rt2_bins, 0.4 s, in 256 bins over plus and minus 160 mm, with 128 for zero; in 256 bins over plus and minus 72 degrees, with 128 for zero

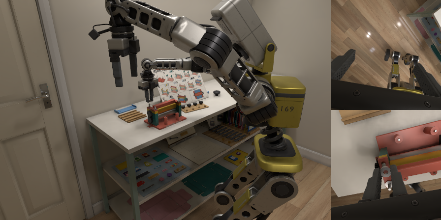R 588 -253 156, 0 0 -100, -59 -80 0, 18. L 458 317 441, 0 0 -100, 0 -100 0, 110. Base. Camera 157 985 622, 24 -89 -38, -97 -25 -5

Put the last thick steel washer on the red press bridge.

0 130 129 127 128 129 129 233 128 128 128 128 128 128 0 128 128 128
